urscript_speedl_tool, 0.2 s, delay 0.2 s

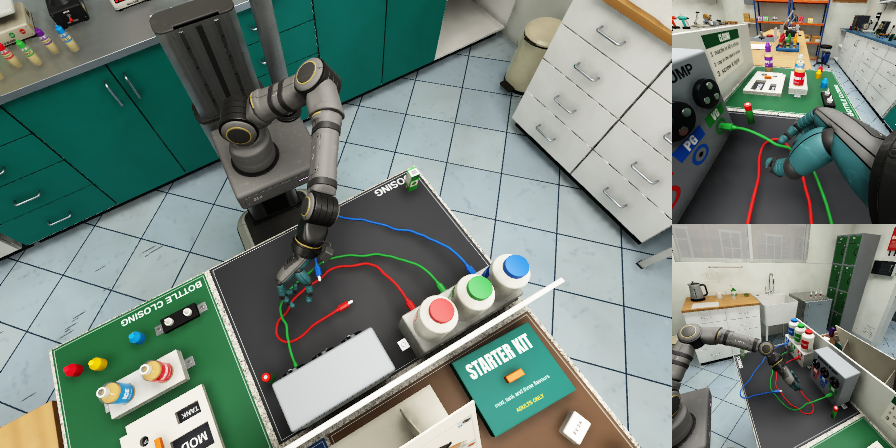R -130 796 210, 23 76 -61, -96 10 -24, 15, tips 13 20 104, 13 59 105, 5 37 62. Base. Camera 899, -6 89 45, 100 6 0

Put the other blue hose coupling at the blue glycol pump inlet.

speedl(in_tool([-0.207, -0.070, -0.072, -0.28, -0.05, 0.09]), a=5)
rq_move(209)
set_thumb([0.000, 0.000, 0.000])
set_index([0.000, 0.000, 0.000])
set_middle([0.000, 0.000, 0.000])
set_base([0.000, 0.000, 0.00])
